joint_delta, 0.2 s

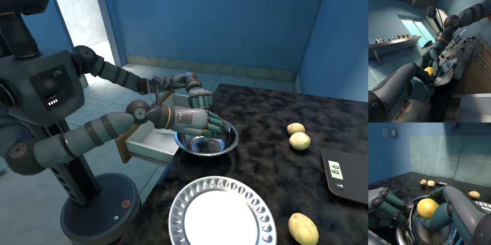R joints 75 15 -69 71 -134 39 -116, 633 87 209, 22 60 -76, 94 7 33, 60, tips 15 14 124, 21 95 127, 4 83 126, -12 85 122, -28 90 109. L joints 42 32 -14 71 105 -60 -63, 587 142 185, 40 -60 -69, -38 57 -72, 0, tips 14 -38 124, 24 -51 125, 6 -52 126, -10 -43 56, -22 -42 50. Torso joints 582. Camera 769 -365 571, -35 73 -59, 92 40 -5

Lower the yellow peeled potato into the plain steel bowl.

R476499494495477479509485t501509499i500500500m501492499r500501500l500500500 L499500501500500501499500t501492497i498504498m499508496r500501500l500500500
